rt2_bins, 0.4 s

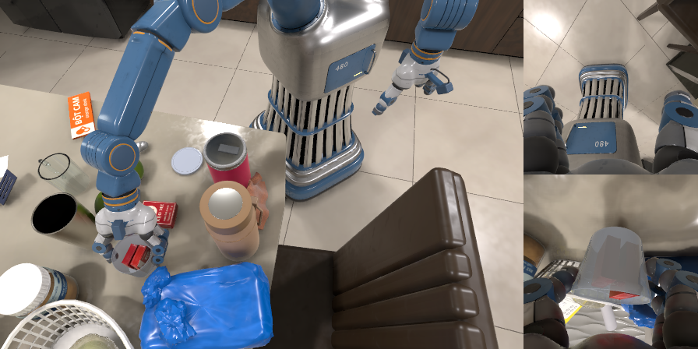R 447 -782 80, 47 -31 -83, 44 89 -9, 67, tips 0 -45 115, 15 45 117, -15 45 117. L 439 -86 128, 0 0 -100, 0 -100 0, 115, tips 0 72 116, 15 -71 117, -15 -71 117. Camera 732 -619 682, -44 21 -87, 50 86 -4

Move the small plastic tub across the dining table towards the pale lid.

0 128 128 135 128 128 128 137 128 128 128 128 128 128 128 128 128 128 128 128 128 128 128 0 128 128 128 128 128 128 128 128 128
